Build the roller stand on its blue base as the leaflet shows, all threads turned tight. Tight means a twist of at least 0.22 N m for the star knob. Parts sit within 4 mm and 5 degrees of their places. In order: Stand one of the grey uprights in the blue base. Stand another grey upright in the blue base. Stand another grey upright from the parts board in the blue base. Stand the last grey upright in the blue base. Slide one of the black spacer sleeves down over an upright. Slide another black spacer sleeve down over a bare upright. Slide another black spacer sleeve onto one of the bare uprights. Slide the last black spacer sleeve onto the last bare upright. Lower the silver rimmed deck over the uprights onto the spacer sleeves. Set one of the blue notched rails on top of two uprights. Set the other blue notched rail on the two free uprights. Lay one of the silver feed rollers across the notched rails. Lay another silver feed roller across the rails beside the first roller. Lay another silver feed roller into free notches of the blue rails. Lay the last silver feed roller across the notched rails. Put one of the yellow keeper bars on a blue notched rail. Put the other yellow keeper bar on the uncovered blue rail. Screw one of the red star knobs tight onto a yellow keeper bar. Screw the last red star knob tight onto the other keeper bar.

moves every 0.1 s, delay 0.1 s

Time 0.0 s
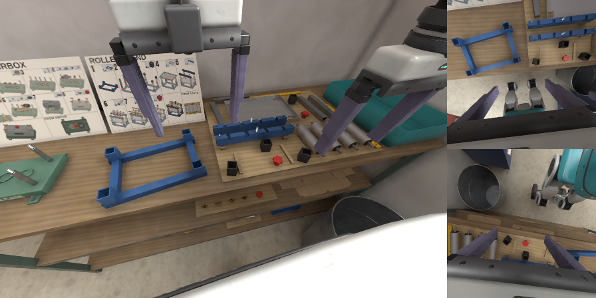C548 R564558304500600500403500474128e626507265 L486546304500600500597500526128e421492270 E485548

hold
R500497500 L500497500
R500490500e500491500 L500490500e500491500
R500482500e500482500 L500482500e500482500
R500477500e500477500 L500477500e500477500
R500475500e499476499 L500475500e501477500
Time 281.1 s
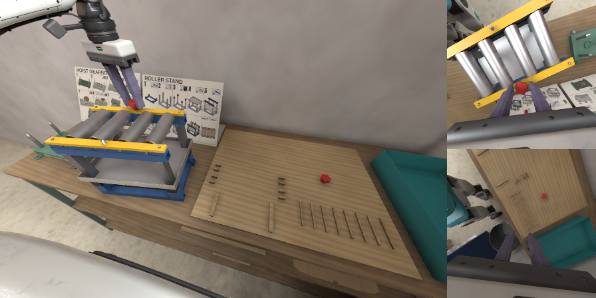C545 R601550281500600501578500563035e629514219 L426562360499600500405499530043e392509295 E515545

L500500500500447500500e501494498
L500500500501447500500
L501499500501447500500
L500500500500446499500
L500500500500446499500
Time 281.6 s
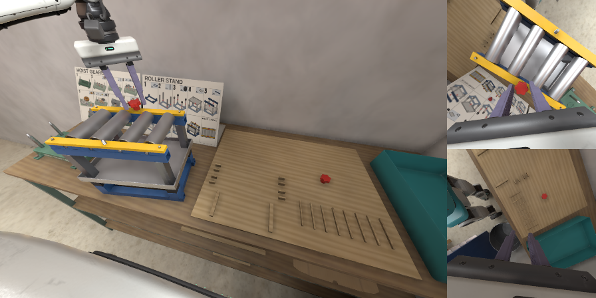C545 R601550281500600501578500562035e629514219 L426562360500600500424500435043e392507295 E515545

L499501500500447500500e502494498
L500500500500447500500
L501499500500447500500
L500500500500452500500
L500500500500471500500
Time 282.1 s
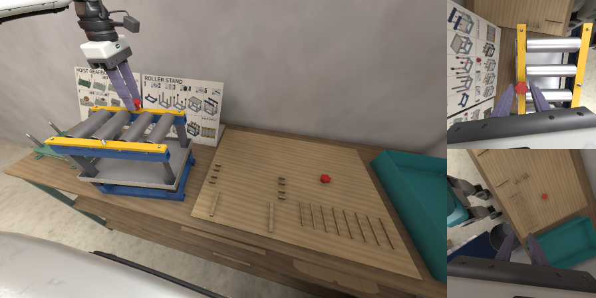C545 R601550281499600501578500562035e629514219 L426562361500600501513501401043e392505294 E515545

hold
L500500500
L500500500500501500460
L500500500500500500460
L500500500500500500460
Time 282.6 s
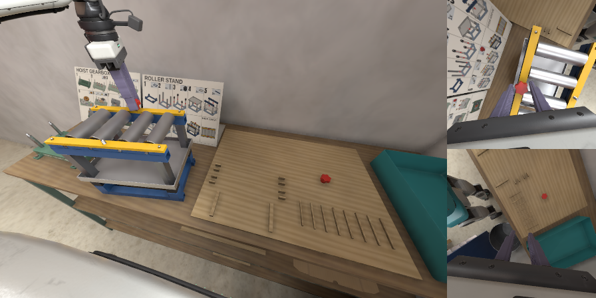C545 R601550281500600501578500563035e629514219 L426562361500600501529501404039e393504293 E515545

L500500500500500500467
L500500500500505500500
L500500500500525500500
L500500500500544500500e500501501
L500500500500552500500
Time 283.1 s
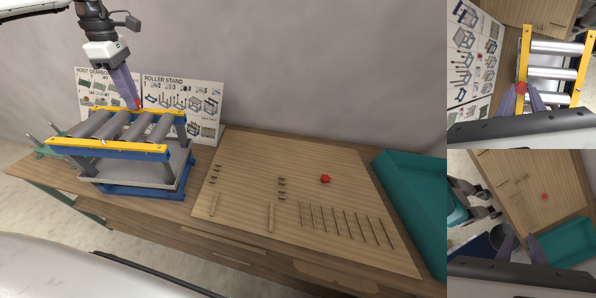C545 R601550281500600501578500563035e629514219 L426562361500600501504501400032e392505294 E515545

L500500500500553500500
L500500500500553501500
L500500500500553501500
L500500500500553501500e500502501
L500500500500553501500
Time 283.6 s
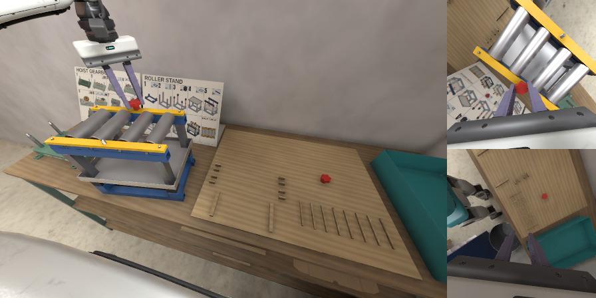C545 R601550281500600501578500563035e629514219 L426562360501600500418501442032e392507294 E515545

L500500500500554501500
L500500500500554501500
L500500500500553501500e500502501
L500500500500553501500
L500500500500553501500
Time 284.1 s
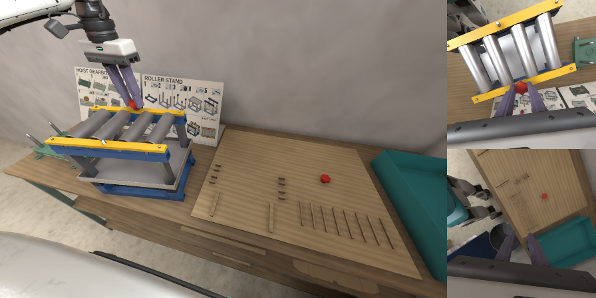C545 R601550281500600501578500563035e629514219 L426562360500600500408500538032e392509295 E515545

L500500500500553501500
L500500500500554501500e500500500
L500500500500554501500
L500500500501553501500
L500500500501553501500
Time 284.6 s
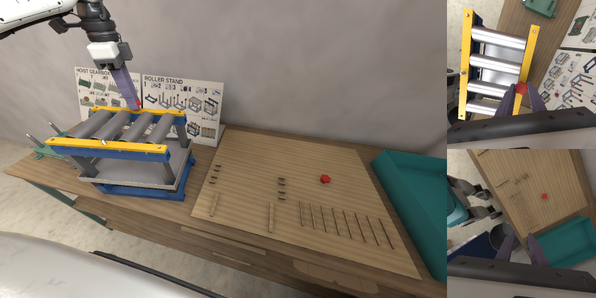C545 R601550281500600501578500563035e629514219 L426562360500600500483500599032e391511296 E515545

L500500500500553501500
L500501500500554501500e500501500
L500500500501554501500
L500500500501553500500
L500501500500553500500
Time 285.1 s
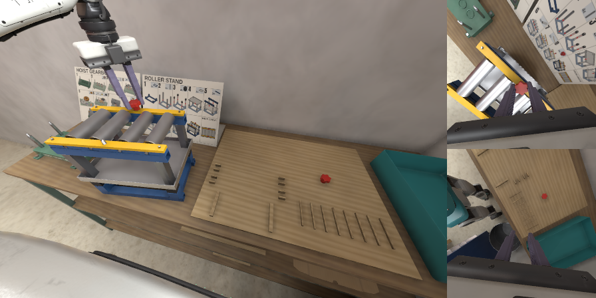C545 R601550281499600501578500562035e629514219 L426562360500600500574500567032e391512296 E515545

L500501500500553500500
L500500500501553500500e499500500
L500500500501548500500
L500500500500529500500
L500500500500510500500
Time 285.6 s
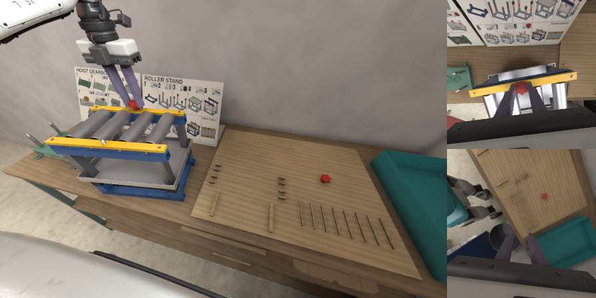C545 R601550281499600501578500562035e629514219 L426562361500600501598501481032e391513296 E515545

hold
hold
L500500500501500500511
hold
hold
L500500500500500500500
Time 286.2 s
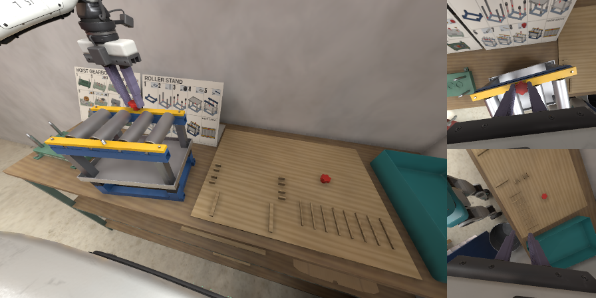C545 R601550281500600501578500563035e629514219 L426562361500600501597501477033e391514297 E515545

L500500500500495500500
L500500500500475500500
L500500500500456500500
L500500500501449500500e500497499
L500500500501447500500
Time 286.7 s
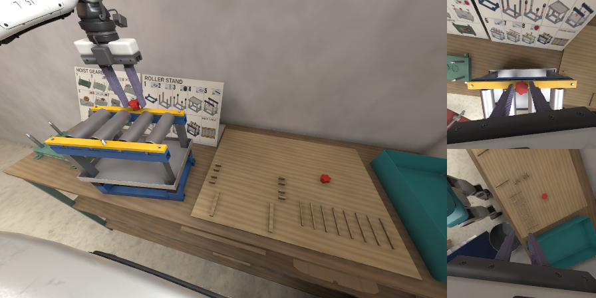C545 R601550281500600501578500563035e629514219 L426562361499600501599501512043e391514297 E515545

L500500500500446499500
L500500500500447499500e501496499
L500500500500447500500
L500500500501447500500
L500500500501447500500
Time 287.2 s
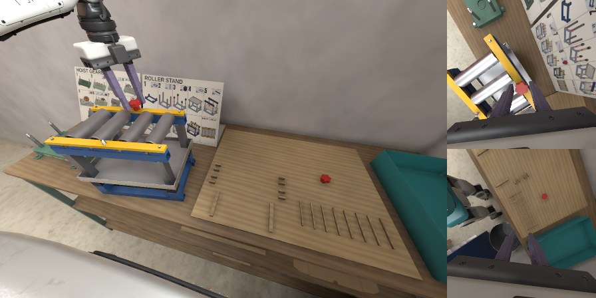C545 R601550281500600501578500562035e629514219 L426562361499600500543500590043e391512296 E515545

L500500500501447499500e500495498
L500500500500447499500
L500500500500447500500
L500500500500446500500
L500500500501446500500
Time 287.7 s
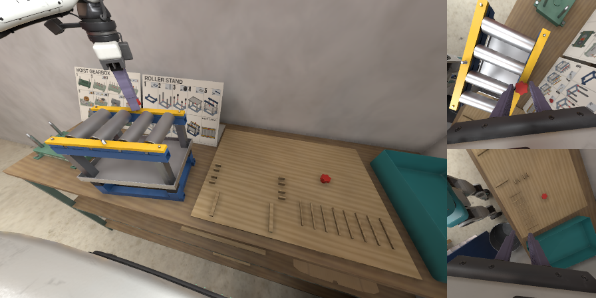C545 R601550281500600501578500562035e629514219 L426562361499600500447499585043e392510296 E515545

L500500500501447500500e500495498
L500500500500447500500
L501500500500447499500
L500500500501447500500
L499500500501447500500e500495497
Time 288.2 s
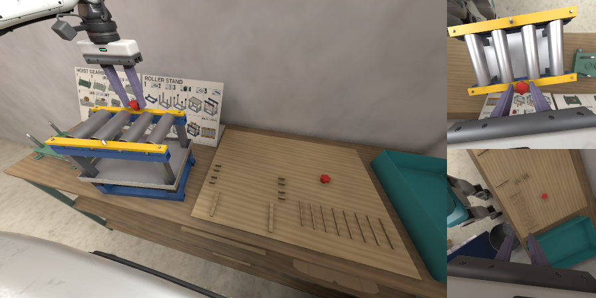C545 R601550281500600501578500563035e629514219 L426562361500600500400500500043e392509295 E515545

L500500500500447500500
L501500500500447500500
L500500500501447500500
L500500500501447499500e500494497
L500500500500446499500
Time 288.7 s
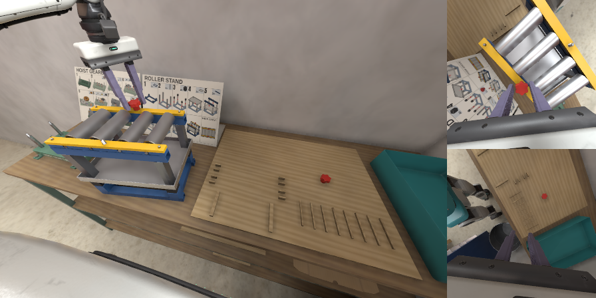C545 R601550281499600500578500562035e629514219 L426562360499600500446500416043e392507294 E515545

L500499500500446500500
L500500500500452500500
L500500500500472500500
L500500500500491500500
hold
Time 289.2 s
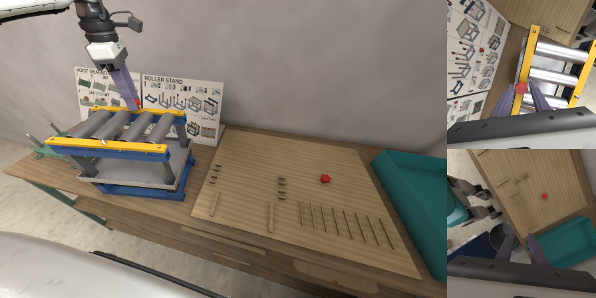C545 R601550281500600501578500563035e629514219 L426562361500600501528501404043e393504294 E515545

L500500500500500500460
L500500500500500500460
L500500500500500500460
hold
L500500500500500500467
hold
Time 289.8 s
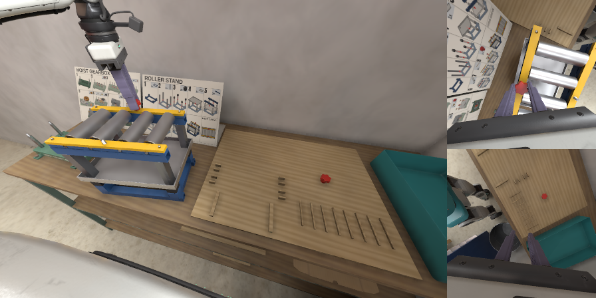C545 R601550281500600501578500563035e629514219 L426562361500600501529501404032e393504294 E515545

L500500500500505500500
L500500500500524500500
L500500500500543500500
L500500500499551500500e500502501
L500500500499552500500
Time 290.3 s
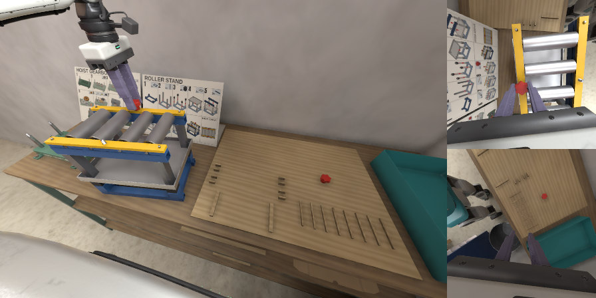C545 R601550281500600501578500563035e629514219 L426562361500600501486501401032e392506294 E515545

L500500500500551501500
L500500500499551501500
L500500500499552501500
L500500500500552501500e501501501
L500500500500552501500
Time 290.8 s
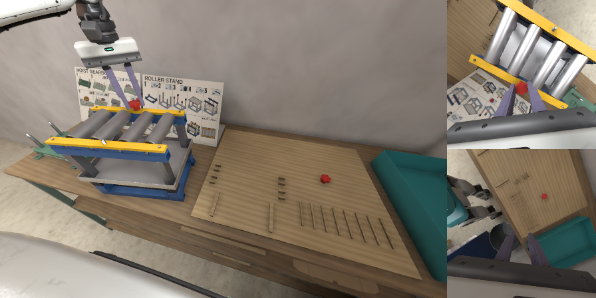C545 R601550281500600501578500562035e629514219 L426562361500600500410501456032e392508295 E515545

L500500500500552501500
L500500500500552501500
L500500500500552502500
L500500500500551502500e501500501
L500500500500551502500
